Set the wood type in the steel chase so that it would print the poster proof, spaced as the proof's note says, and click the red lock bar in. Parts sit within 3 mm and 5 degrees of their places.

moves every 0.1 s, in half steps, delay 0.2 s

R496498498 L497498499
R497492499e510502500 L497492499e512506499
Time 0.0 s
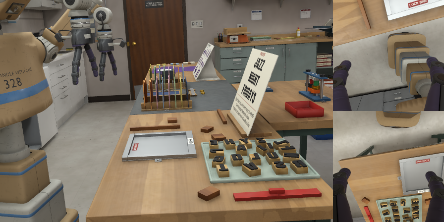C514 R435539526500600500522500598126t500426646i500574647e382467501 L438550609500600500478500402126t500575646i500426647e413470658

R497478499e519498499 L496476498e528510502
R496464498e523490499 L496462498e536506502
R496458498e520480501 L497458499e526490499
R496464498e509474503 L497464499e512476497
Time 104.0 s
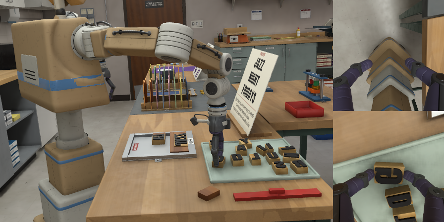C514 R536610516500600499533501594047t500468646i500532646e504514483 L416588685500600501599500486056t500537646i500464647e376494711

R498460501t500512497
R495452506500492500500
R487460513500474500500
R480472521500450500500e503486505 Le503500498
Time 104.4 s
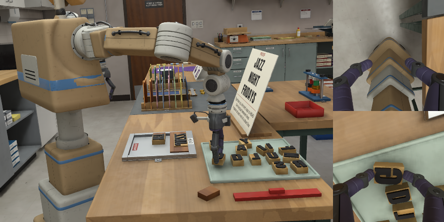C514 R536605517500600500532500595045t500469646i500531646e503513482 L416588685500600501599500486056t500537646i500464647e376494711

R473482531500430500500
R468486539500414500500
R464490544498406501500
R463492542498406501500
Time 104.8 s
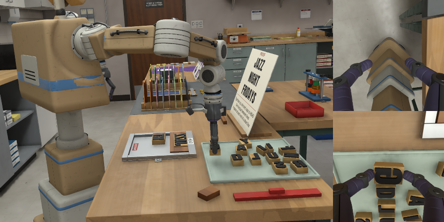C514 R532600522500600500491500600045t500469646i500531646e503511483 L416588685500600501599500486056t500537646i500464647e376494710

R463492542500404500500
R465492541500406500500
R463492542500404500500e519484531
R463492542501406502500
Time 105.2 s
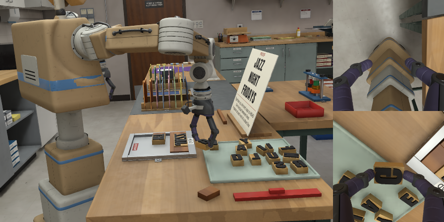C514 R525599531501600499428501569045t500469646i500531646e506510487 L416588685500600501599500486056t500537646i500464647e376494710

R466494543501406502500
R466496543498406501500
R463496542500404500500
R463498542500404500500
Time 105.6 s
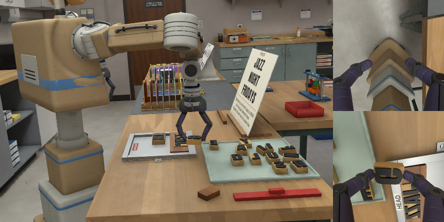C514 R517598540501600499400501505045t500469646i500531646e511507494 L416588685500600501599500486056t500537646i500464647e376494710

R465498541500404500500e520490547
R465500541501406502500e518486548
R465500541501406502500
R464500544500404500500
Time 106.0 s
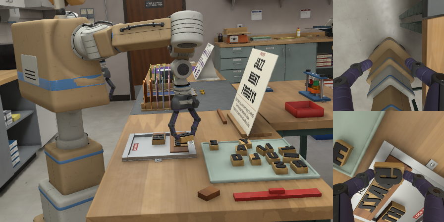C514 R510598549501600499422501437045t500469646i500531646e515505504 L416588685500600501599500486056t500537646i500464647e376494710

R466502543500404500500
R465502541501404502500
R465504541501404502500e511496558
R465506541500406500500
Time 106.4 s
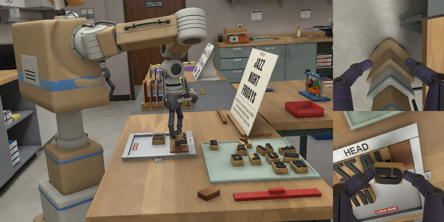C514 R503599558501600500483500401045t500469646i500531646e518505516 L416588685500600501599500486056t500537646i500464647e376494710

R465506541500404500500
R467506540501410502500
R469504536501418502500
R476504529500432500500
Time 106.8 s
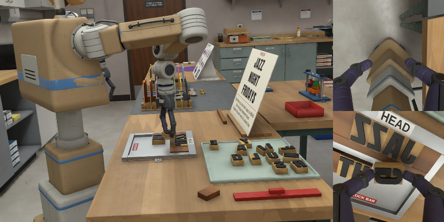C514 R495601568500600500552500415045t500469646i500531646e519505530 L416588685500600501599500486056t500537646i500464647e376494710

R482504520500450500500
R488500511501470502500e496496519
hold
R497498499
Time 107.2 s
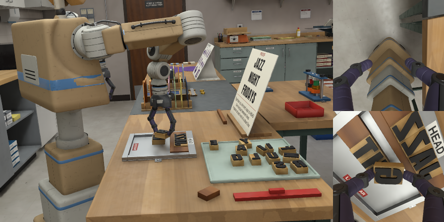C514 R490602573500600500584500446045t500469646i500531646e518506538 L416588686500600501599500486056t500537646i500464647e376494710

R499498498
R499498498502500499500
hold
hold
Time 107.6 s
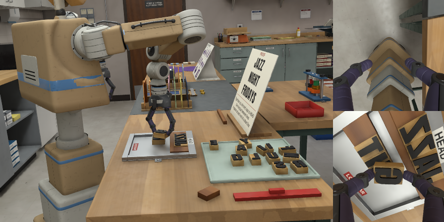C514 R490602574499600500586501449045t500469646i500531646e518505538 L416588685500600501599500486056t500537646i500464647e376494710

B498498503
B493493513
B486486528
R498498494500500500500 B480479542
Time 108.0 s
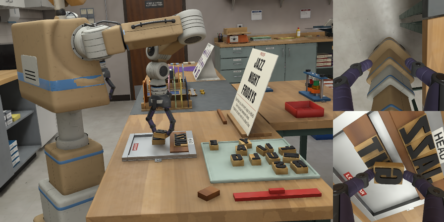C514 R490602574500600500586500449045t500469646i500531646e519505538 L415588685500600501599500486056t500537646i500464647e375494710

B474472554
B469467562
B467464568
B465461573
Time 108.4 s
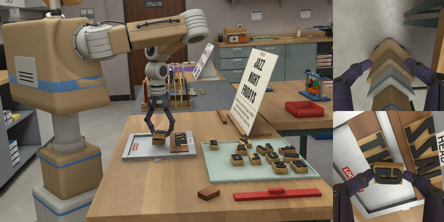C514 R489602572500600500592500462045t500469646i500531646e523506541 L399588672500600501600500500056t500537646i500464647e353494687

B465460574
B466463570
B469467564
B473472555
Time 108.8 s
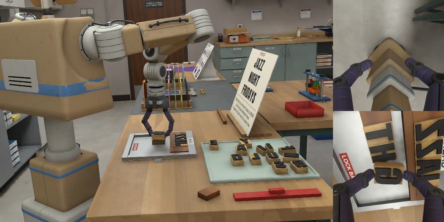C514 R487602569500600500598500482045t500469646i500531646e527506546 L378588648500600501598500521056t500537646i500464647e330494653

B480478541
B486485528
B493493514
hold
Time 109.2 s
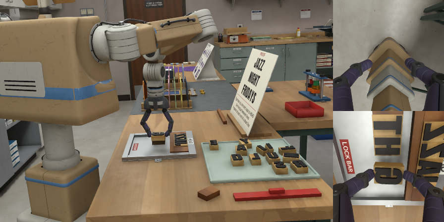C514 R487603567500600500600500496045t500469646i500531646e529506549 L368588630500600501594500535056t500537646i500464647e321494633

hold
hold
hold
hold
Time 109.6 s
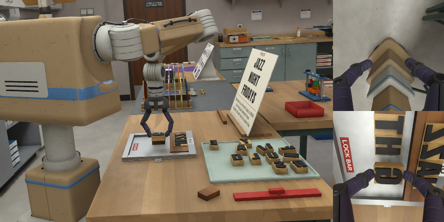C514 R487603567500600500600500498045t500469646i500531646e529506550 L367588627499600500593500537056t500537646i500464647e320494628

hold
hold
R499498506
R497500509500498500500
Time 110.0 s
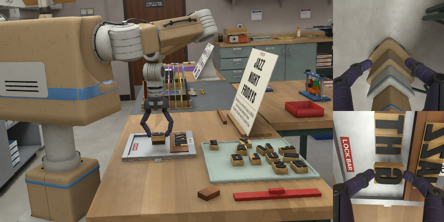C514 R487603567500600500600500498045t500469646i500531646e529506550 L366588627500600501593500537056t500537646i500464647e319494628

R497512507
R499526503
R499530503
R499526503
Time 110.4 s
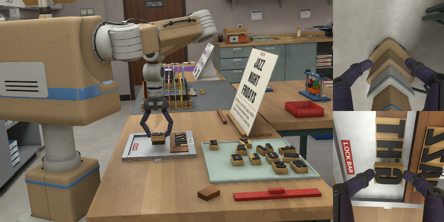C514 R486604569500600500600500499045t500469646i500531646e529507551 L366588627500600500593500537056t500537646i500464647e319494628

R498518501500500500500
R500510500
hold
hold
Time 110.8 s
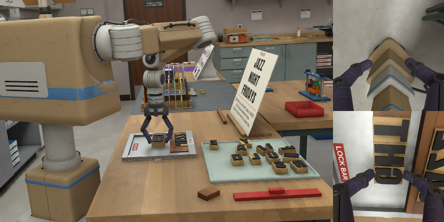C514 R486610570500600499600500499045t500469646i500531646e528512552 L366588627500600500593500537056t500537646i500464647e319494628

hold
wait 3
R503500498
hold
hold
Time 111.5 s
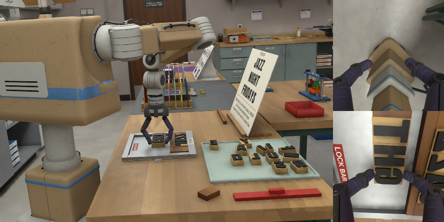C514 R486611570500600500600500499045t500469646i500531646e528512552 L366588627500600500593500537056t500537646i500464647e319494628

hold
Rt500506499i500492499
Rt500501500i500499500
Rt500498500i500502500
Rt500496500i500504500
Rt500497500
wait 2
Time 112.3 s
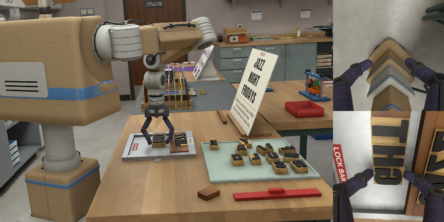C514 R487611570500600500600500499050t500466646i500533646e528512552 L366588627500600500593500537056t500537646i500464647e319494628

Ri500503500
R499486498
R501468497
R513456494500506500500
R533458487500516500500
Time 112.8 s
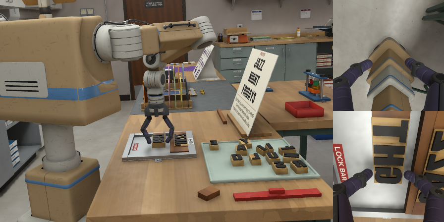C514 R487608570500600500600500499054t500464646i500535646e528510552 L366588627500600500593500537056t500537646i500464647e319494628

R560466478500530500500t500499500
R588476469500542500500
R608482463500550500500e546490393
R617486461499556498500e538494392
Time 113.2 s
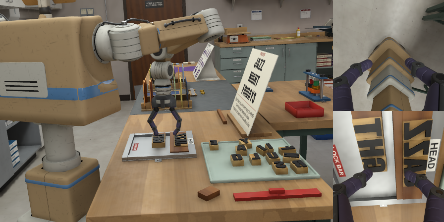C514 R499601566499600500598501478055t500464646i500536646e537505538 L366588627500600500593500537056t500537646i500464647e319494628

R618488460499556498500e526502397
R620488459499558498500
R618492460499556498500
R621494461499558498500
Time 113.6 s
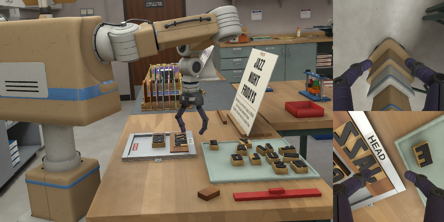C514 R525598558499600500580501440055t500464646i500536646e544505514 L367588627500600500593500537056t500537646i500464647e319494628

R621496461501558497500
R618498460501558497500
R619500462499558498500
R619502462498556497500
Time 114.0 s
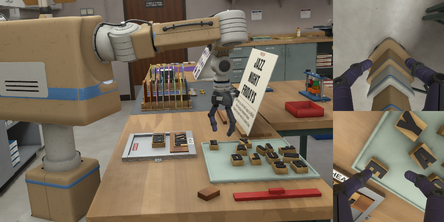C514 R552598550498600500547501412055t500464646i500536646e544508501 L367588627499600500593500537056t500537646i500464647e319494628

R613506464499554496500
R602506469499550496500e502498538
R584504474498540497500
R564500483499530496500
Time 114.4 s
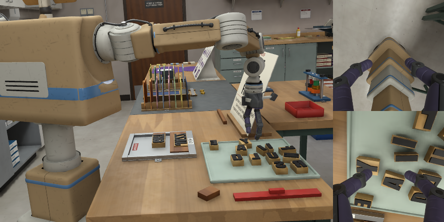C514 R573600543498600501512501401055t500464646i500536646e545510502 L367588627499600501593500537056t500537646i500464647e319494628

R538500491499518496500
hold
R500496500
R497496499
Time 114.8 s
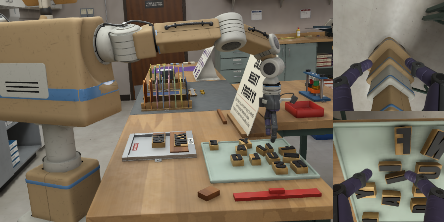C514 R586601540499600500493500400055t500464646i500536646e544510510 L367588627499600501593500537056t500537646i500464647e319494628

hold
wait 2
R493496500
hold
hold
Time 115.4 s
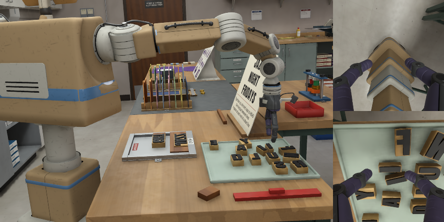C514 R586601540500600500493500400055t500464646i500536646e545510510 L367588627499600500593500537056t500537646i500464647e319494628

hold
R495514496500494500500
R490532492500488500500
R491540494500490500500e502528506
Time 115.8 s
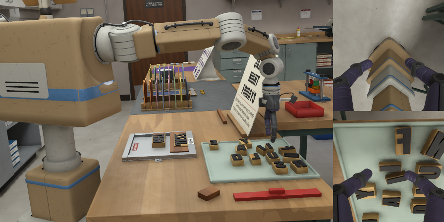C514 R585602540500600500495500400055t500464646i500536646e545511510 L367588627499600501593500537056t500537646i500464647e319494628

R495536496e500528510
R498522497e501516512
R497504499e499506506
hold
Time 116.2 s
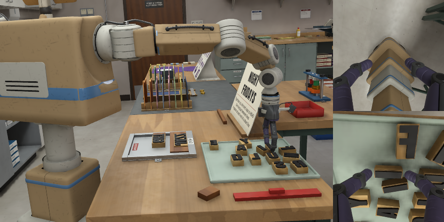C514 R585610539500600500499500400055t500464646i500536646e545515511 L367588627499600501593500537056t500537646i500464647e319494628

hold
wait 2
Rt500505500i500495500
hold
hold
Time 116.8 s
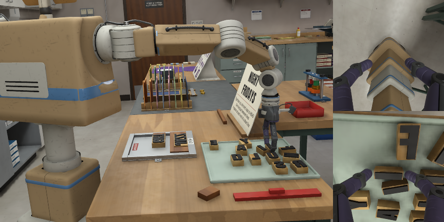C514 R585610539500600500499500400055t500464646i500536646e545515510 L367588627499600501593500537056t500537646i500464647e319494628

Rt500505500i500496500
Rt500503500i500495500
Rt500507498i500489498
Rt500510497i500483496
hold
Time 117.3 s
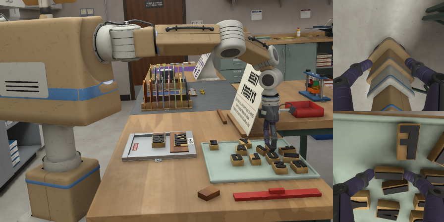C514 R585610539500600500499500400047t500468646i500532646e545515510 L367588627499600501593500537056t500537646i500464647e319494628

R496484498t500511498i500483496
R497460499
R485448503500494500500
R462458509500484500500
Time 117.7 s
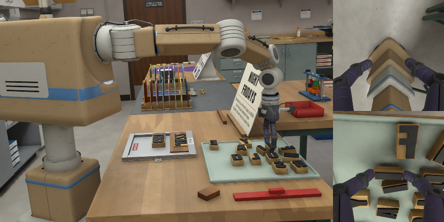C514 R585606539500600500499500400045t500469646i500531646e545514509 L367588627499600500593500537056t500537646i500464647e319494628

R434470514500472500500
R410478521500460500500
R392484526500452500500
R379486529499446503500
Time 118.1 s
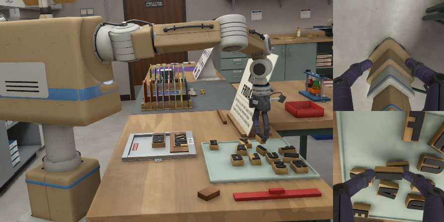C514 R572600542501600500519500402045t500469646i500531646e544511500 L367588626499600500593500537056t500537646i500464647e319494628

R375488530499444503500
R376492531499444503500
R378496530499444503500
R375498530499444503500e501486555
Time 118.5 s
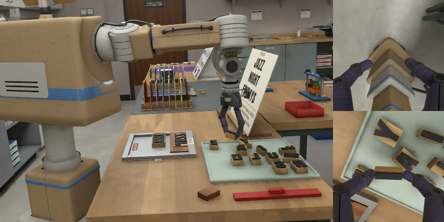C514 R547598548501600500556499417045t500469646i500531646e544510499 L367588627499600500593500537056t500537646i500464647e320494628

R375500530499444503500e503482568
R375502530499444503500e497488587
R375506530499446503500e487492606
R375508530499444503500
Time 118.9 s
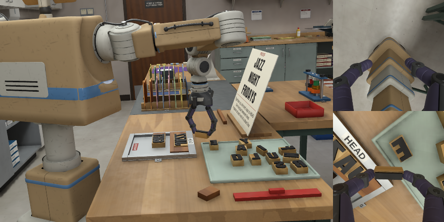C514 R524598554501600500582499443045t500469646i500531646e545508508 L367588627499600501593500537056t500537646i500464647e320494628

R377510529499446503500
R390510524499452503500
R409510519499460503500
R434508514499470503500
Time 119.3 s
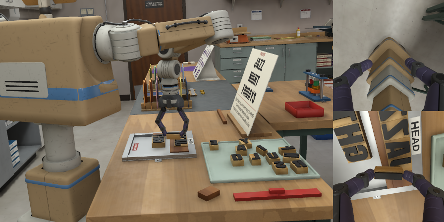C514 R498600560501600500598499480045t500469646i500531646e539507533 L367588627499600500593500537056t500537646i500464647e320494628

R463502506501484502500
R484500501
hold
hold
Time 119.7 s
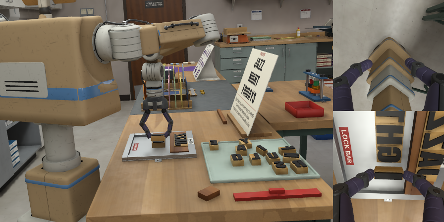C514 R486602562500600500600500499045t500469646i500531646e531509549 L366588627500600500593500537056t500537646i500464647e319494628

hold
hold
hold
R502498496
hold
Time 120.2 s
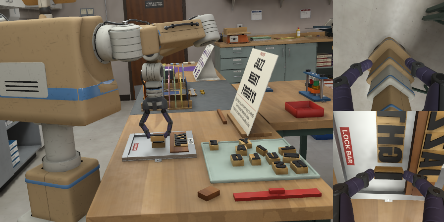C514 R486602562500600500600500498045t500469646i500531646e531509548 L366588627500600500593500537056t500537646i500464647e319494628

hold
hold
R501514497500498500500
R501528497
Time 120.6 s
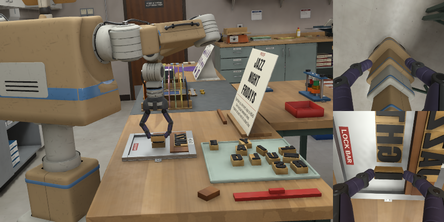C514 R486602562500600500600500498045t500469646i500531646e531509548 L366588627500600500593500537056t500537646i500464647e319494628

R498532501
R499528503e493518507
R499518503
R500508500
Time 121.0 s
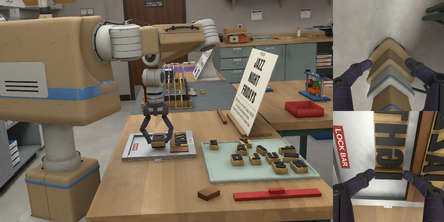C514 R486609563500600499600500499045t500469646i500531646e531514549 L367588627500600500593500537056t500537646i500464647e319494628

hold
hold
R499498498
hold
Rt500508498i500487497
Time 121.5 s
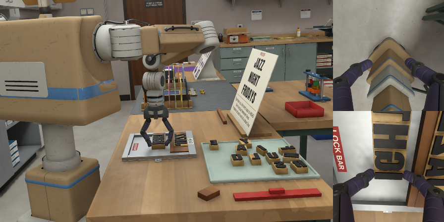C514 R486610563500600500600500499047t500468646i500532646e530515549 L366588627500600500593500537056t500537646i500464647e319494628

Rt500503499i500496499
Rt500499500i500501500
Rt500497500i500503500
Rt500496500i500503500
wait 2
Rt500499500
R499494498
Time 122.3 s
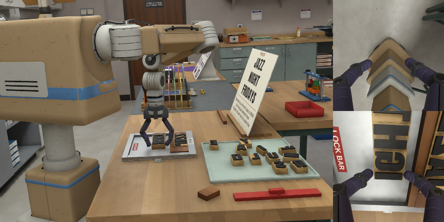C514 R486610563500600500600500499053t500464646i500535646e530515549 L366588627500600500593500537056t500537646i500464647e319494628

R499478498i500501500
R503460498500502500500
R520456491500518500500
R540462480500538500500
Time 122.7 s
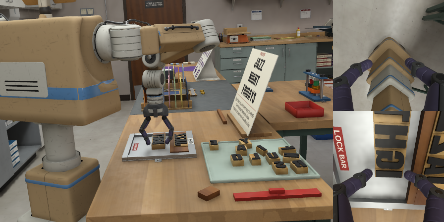C514 R487606563500600500600500499054t500464646i500535646e531512548 L366588627500600500593500537056t500537646i500464647e319494628

R568472468500562500500
R587482460500580500500
R599486454500592500500
R604488453499596498500
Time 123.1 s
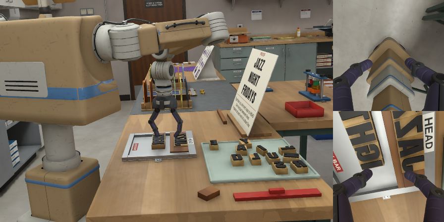C514 R500600558500600500590500457055t500464646i500535646e540508531 L366588627500600500593500537056t500537646i500464647e319494628

R605488452499598498500
R601490453499596498500
R604492453499596498500
R604492453499596498500
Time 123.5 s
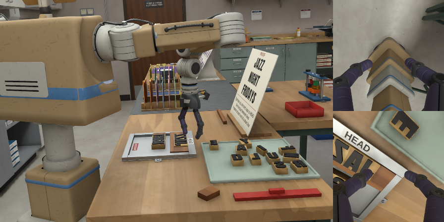C514 R520598549499600500547500411055t500464646i500535646e544509510 L367588627500600500593500537056t500537646i500464647e319494628

R605494452499598498500
R602496454501596497500
R604498453501596497500
R604498453499596498500
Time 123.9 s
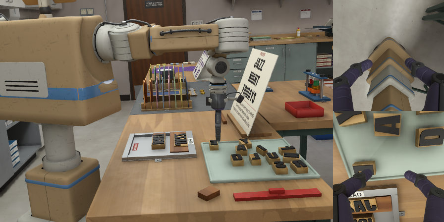C514 R546597538499600500467500406055t500464646i500535646e543513488 L367588627499600500593500537056t500537646i500464647e319494628

R606500454498598497500
R603500456498598497500
R605502455498600497500
R602504457498594497500e512492545
